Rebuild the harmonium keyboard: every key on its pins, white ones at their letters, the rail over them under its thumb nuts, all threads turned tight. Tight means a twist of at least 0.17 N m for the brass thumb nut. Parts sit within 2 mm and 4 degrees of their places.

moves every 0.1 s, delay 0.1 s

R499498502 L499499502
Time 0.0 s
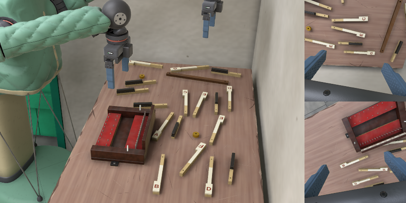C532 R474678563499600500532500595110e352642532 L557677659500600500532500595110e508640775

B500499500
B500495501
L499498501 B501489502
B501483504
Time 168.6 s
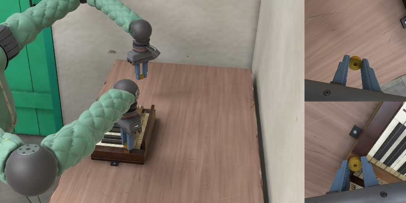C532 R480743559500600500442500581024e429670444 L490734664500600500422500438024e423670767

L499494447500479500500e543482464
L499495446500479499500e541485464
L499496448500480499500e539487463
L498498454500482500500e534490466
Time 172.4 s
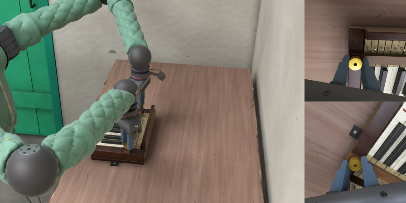C532 R480743559500600500446500584024e429670444 L490743624500600500461500408024e450664742

R499500499501554500500 L498500499500556500500
R499500499501557500500e502498503 L498500499500558500500
R499500499501558500500 L498500499500559500500
R499500499501558500500e502498503 L498500499500559500500e503507499
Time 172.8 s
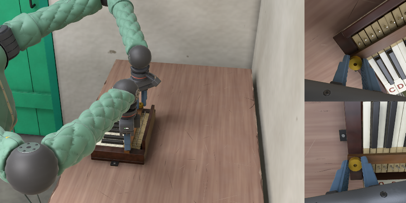C532 R480743559500600500517500599024e429667445 L490743624500600500409500459024e450666742

R499500499501558500500 L498500499500559500500
R499500499501557500500e502498503 L498500499500558500500e504506497
R499500499501557500500 L498500499500558500500
R499500499501557500500e502497503 L498500499500559500500e503505498
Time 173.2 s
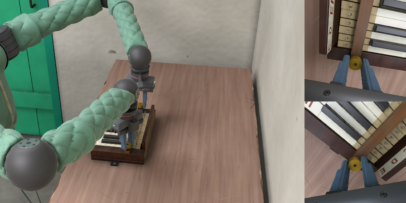C532 R480743559500600500583500555024e429665445 L490743624500600500408500540024e450668742

R499500499501557500500 L498500499500559500500
R499500499500557500500 L498500499500559500500e503506498
R499500499500557500500 L498500499500559500500
R499500499500558500500e502496504 L498500499500559500500e504504497
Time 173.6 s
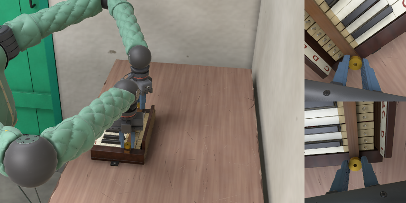C532 R480743559500600500598500479024e429663446 L490743624500600500467500594024e450670743

R499500499500557500500 L498499499500558500500
R499500499500557500500e502495503 L498499499500559500500
R499500499501557500500 L498499499500559500500
R499500499501556500500e502496504 L498499499500554500500e503504497
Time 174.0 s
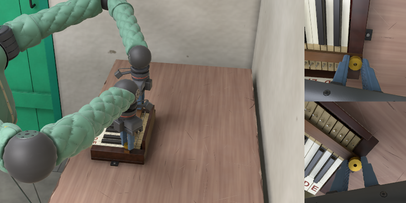C532 R480743559500600500552500415024e429660446 L490743624500600500547500588024e450671743

R499500499501557500500 L498499499500536500500
R499500499501557500500 L498499500500516500500
R499500499501557500500e503497505
R499500499501558500500
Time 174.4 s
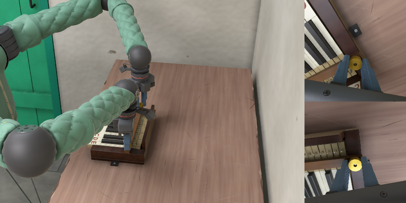C532 R480743559500600500475500403024e428657447 L490743624500600500579500561024e450671743

R499500499501557500500e502494505
R499499499501557500500
R499499499501557500500
R499499499500553500500e503496505
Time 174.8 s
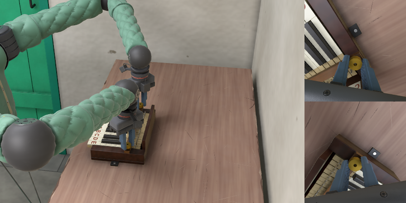C532 R480743559500600500413500451024e428653448 L490743624500600500579500561024e450671743

R499499499500534500500
R499499499500515500500
hold
hold
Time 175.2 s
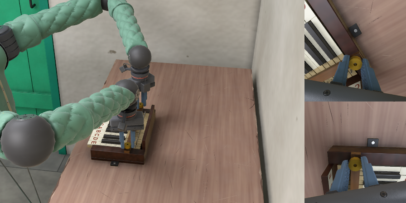C532 R480743559500600500400500491024e428652449 L490743624500600500579500561024e450671743

R499499499500499500510 L498499500500500500510
R499499499500499500509
hold
L498499499
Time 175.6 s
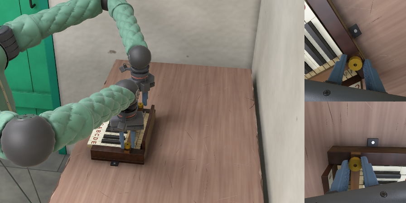C532 R480743559500600500400500490033e428652449 L490743625500600500579500561034e450671743

R499499500500499500500 L499499499500496500500
R499499500500493500500 L499499499500476500500
R499499500500485499500 L499499499500455500500e504499495
R499499500500468499500 L499499499500444500500
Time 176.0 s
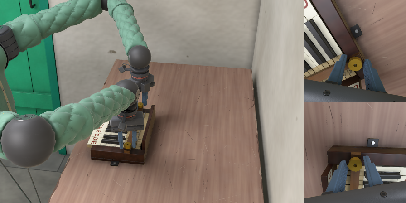C532 R480743559500600500401500484033e428652449 L490743625500600500565500576034e450671743

R498499499500452500500e504510500 L499498499500441500500e503497494
R498500499500444500500 L499498499500441500500
R499499499500442500500 L499498499500441500500
R499499500500443500500e504512500 L499499499500442500500e504499495
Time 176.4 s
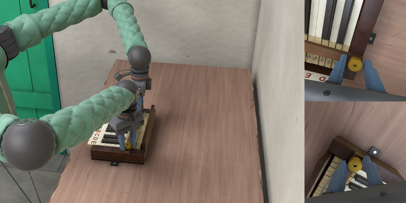C532 R480743559500600500432500426033e428656448 L490743624500600500487500599034e450670743

R499498500500443499500 L499498500500442500500
R499498499500443499500 L499498500500441500500e503498496
R499499499499442499500 L498499500500440500500
R499499499499442499500e504509501 L499499499500441500500e503497495
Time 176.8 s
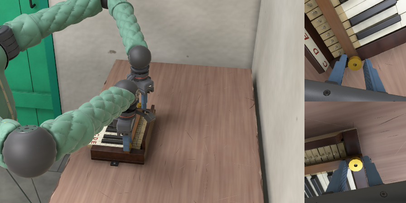C532 R480743559500600500507500400033e429659447 L490743625500600500418500558034e450668743

R499499499500443500500 L499498499500441500500
R499498499500443500500 L499498499500441500500e503497496
R499499499500442500500 L498498499500441500500
R498499500500443500500e503509501 L499498499500441500500e504497495
